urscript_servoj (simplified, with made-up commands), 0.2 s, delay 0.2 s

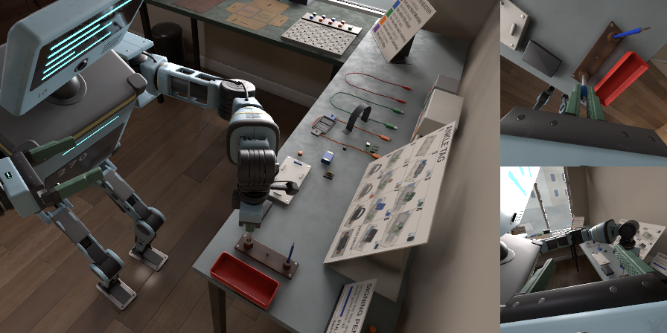R joints 80 37 2 143 -80 69 6, 345 -123 360, 26 96 -7, 96 -25 12, 110. L joints 122 12 -76 68 85 -103 81, 603 64 117, 0 -1 -100, 43 -90 1, 12. Torso joints 338. Camera 798 -313 806, -32 58 -75, 85 53 5
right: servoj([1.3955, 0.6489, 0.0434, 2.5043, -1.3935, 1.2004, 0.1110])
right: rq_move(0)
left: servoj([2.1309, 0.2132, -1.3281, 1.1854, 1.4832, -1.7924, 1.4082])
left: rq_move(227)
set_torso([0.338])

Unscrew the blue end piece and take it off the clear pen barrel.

left: servoj([2.1274, 0.2118, -1.3208, 1.1871, 1.4742, -1.7988, 2.3053])
left: rq_move(236)
